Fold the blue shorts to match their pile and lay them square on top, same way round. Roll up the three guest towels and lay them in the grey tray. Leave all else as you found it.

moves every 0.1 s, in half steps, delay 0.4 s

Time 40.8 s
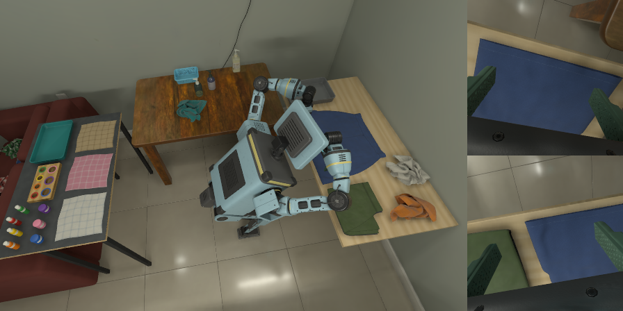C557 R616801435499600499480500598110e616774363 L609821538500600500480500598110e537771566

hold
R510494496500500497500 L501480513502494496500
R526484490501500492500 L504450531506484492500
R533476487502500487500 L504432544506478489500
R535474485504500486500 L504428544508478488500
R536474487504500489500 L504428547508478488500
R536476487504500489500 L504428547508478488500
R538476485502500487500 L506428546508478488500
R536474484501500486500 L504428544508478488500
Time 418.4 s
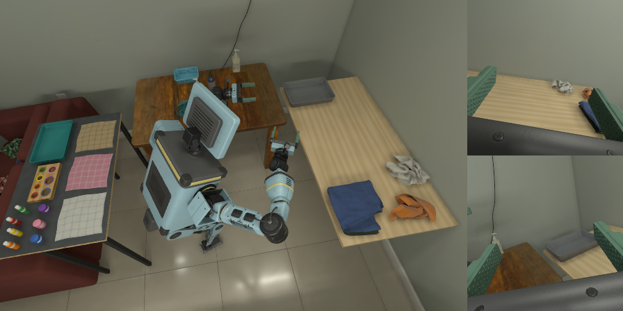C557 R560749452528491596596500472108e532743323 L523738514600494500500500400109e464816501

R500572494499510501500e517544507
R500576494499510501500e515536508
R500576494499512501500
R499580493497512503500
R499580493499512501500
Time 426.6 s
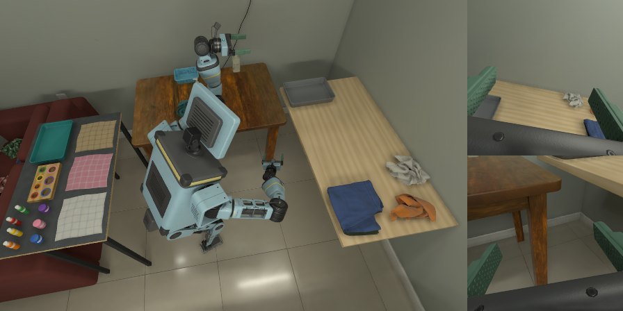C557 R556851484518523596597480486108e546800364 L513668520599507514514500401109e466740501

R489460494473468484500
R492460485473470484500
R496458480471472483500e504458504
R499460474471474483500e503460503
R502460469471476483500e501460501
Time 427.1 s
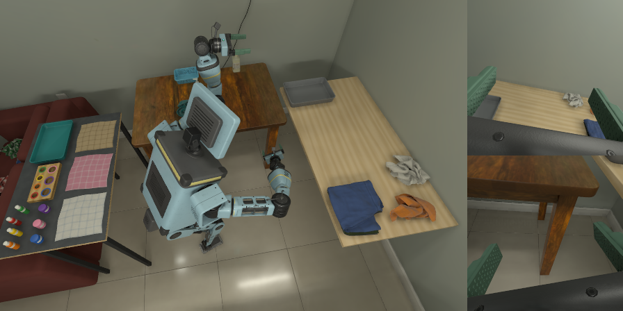C557 R551839488491545589590466526108e548787366 L512668520599507514514500401109e466740501

R504460462470478484500e501462504
R508456458469480482500e500460506
R510456454469480482500e498460504
R513454451470482484500e497462500
R512454450471486485500e497466500
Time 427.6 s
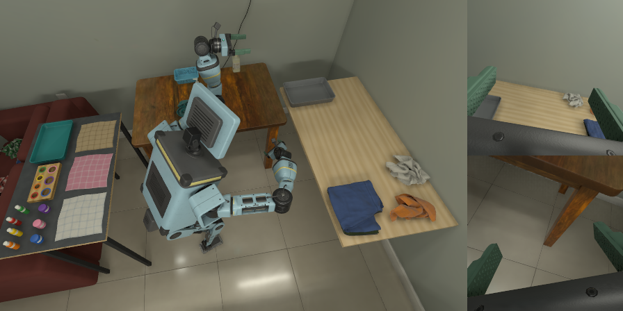C557 R551829482480566572576463554108e549778367 L512668520599507514514500401109e466740501

R513452448471488485500e496466498
R513452448472488487500e496466501
R513454448474490488500e496470501
R512452450475492487500e495470497
R512454450477492489500e496474501
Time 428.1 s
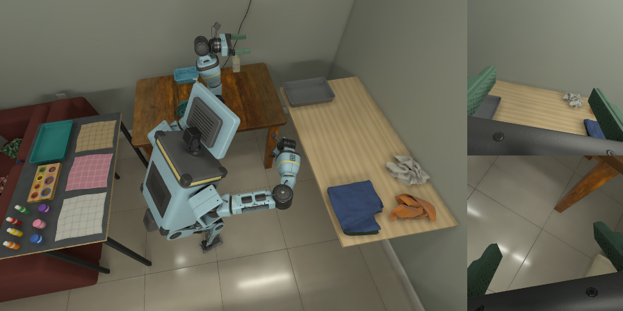C557 R554816469482586547559471576108e549768367 L513668520599507514514500401109e466740501

R509456452478494490500e496476501
R508456458479496492500e494478500
R507460459482496492500
R505464463483496493500
R505466466486498493500
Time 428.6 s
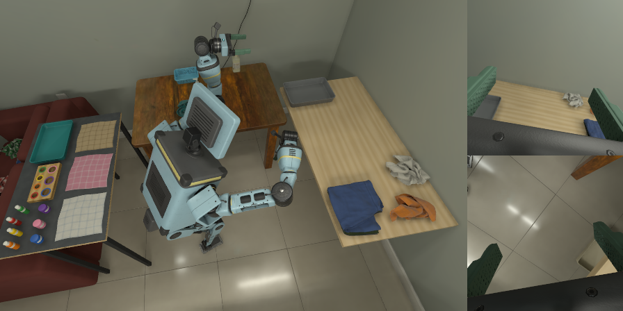C557 R558803455490597523548484586108e547760367 L513668520599507514514500401109e466740501

R505472472488498495500e497490500
R504478478489498496500e498494504
R501484483492500497500e499494501
R501488489495500497500
R501492492496500498500
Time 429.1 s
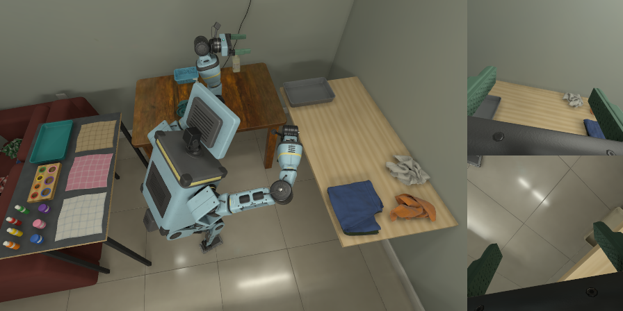C557 R560792444497600507545495589108e546753366 L512668520599507514514500401109e466740501

hold
hold
hold
hold
B500500503
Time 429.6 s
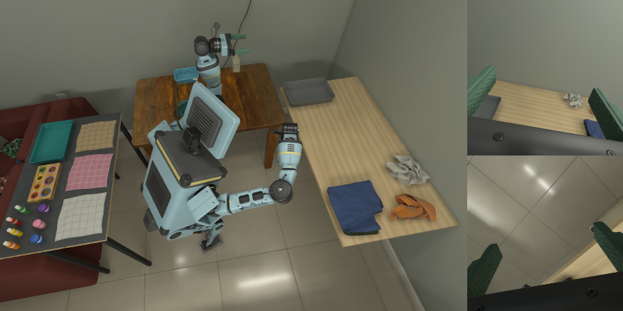C557 R560787440500600500544500590108e546752366 L512668520599507514514500401109e466740501

B500500507
B501501511
B501501515
B501501520
B501501524
B501502528
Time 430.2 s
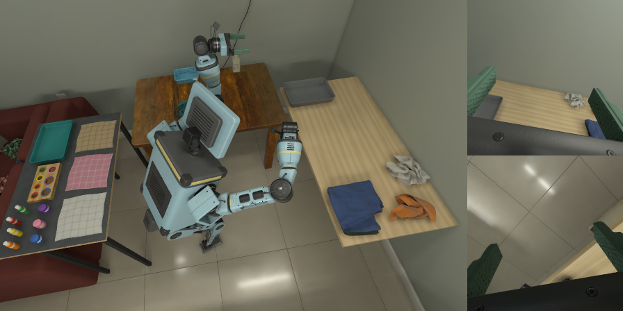C557 R560787442500600500543500590108e546752367 L511668521599507516516500401109e465740502

B501502531
B501502535
B502502539
B502502543
B502502546
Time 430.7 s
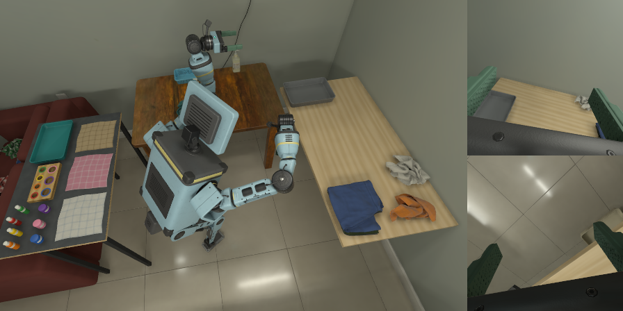C557 R556787455500600500534500594108e549752379 L500668530597507524524500403109e457740506

B502503549
B502503553
B502503556
B502503560
B503504562
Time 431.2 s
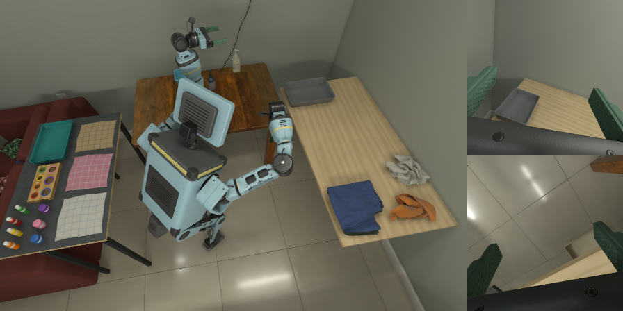C557 R545787481500600500517500599108e551752407 L476668545591507541541500409109e437740514

B503504565
B503504567
B503504570
B503504572
B503504574
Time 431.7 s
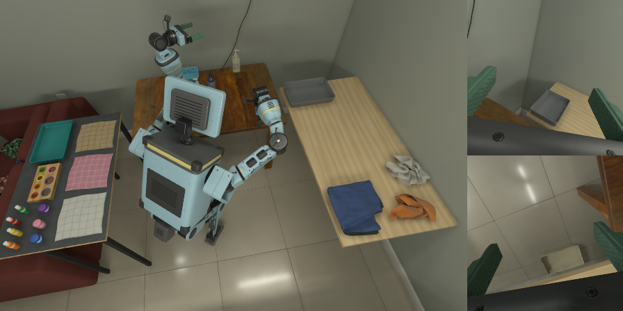C557 R526787508500600500496500600108e549752433 L446668556580507559559500419109e417740518

B503504577
B503504579
B503504580
B503505581
B503505582
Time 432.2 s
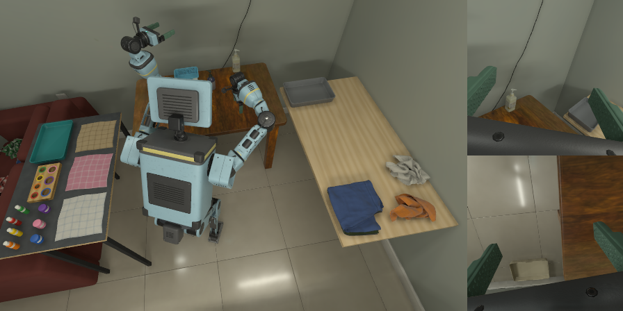C557 R494787537500600500469500595108e536752470 L404668561561507579579500439109e387740516

B503505583
B503505585
B503505585
B504504585
B504504585
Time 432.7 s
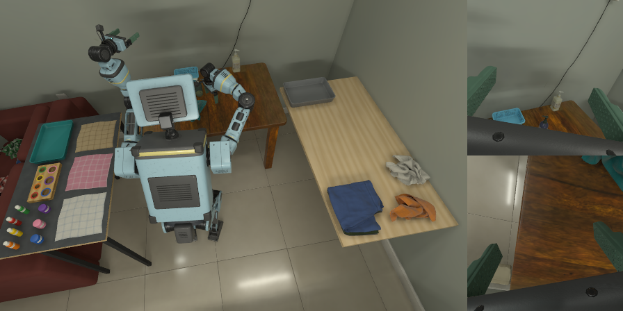C557 R444787559500600500438500579108e504752513 L351668550530507595595500470109e347740501

B503505586
B503505586
B503505586
B504505586
B504505584
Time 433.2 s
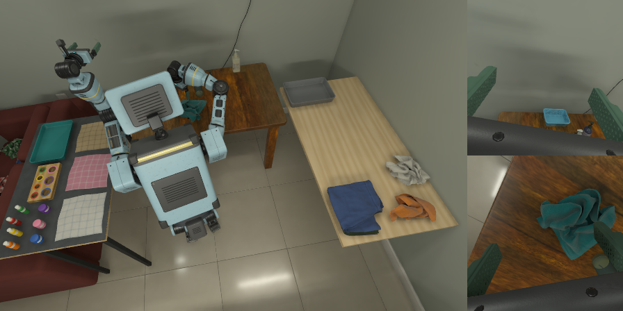C557 R398787563500600500418500557108e472752535 L311668528501507600600500499109e325740482

B503505583
B503504582
B503504581
B503505579
B503505578
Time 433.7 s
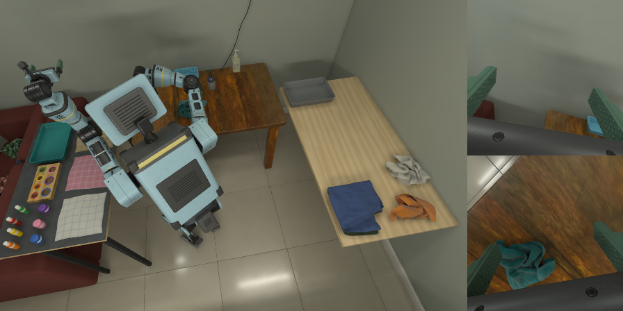C557 R347787551500600500404500527108e427752549 L277668490469507595595500531109e305740451

B503504576
B503504573
B503504571
B503504569
B503503567
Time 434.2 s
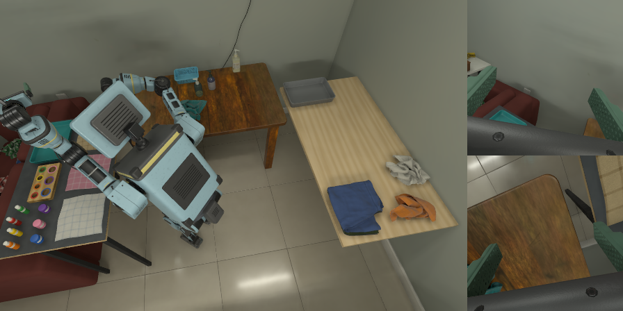C557 R302787523500600500400500494108e374752546 L256668442439507579579500561109e296740410

B502503564
B502504561
B502504558
B502503555
B502502552
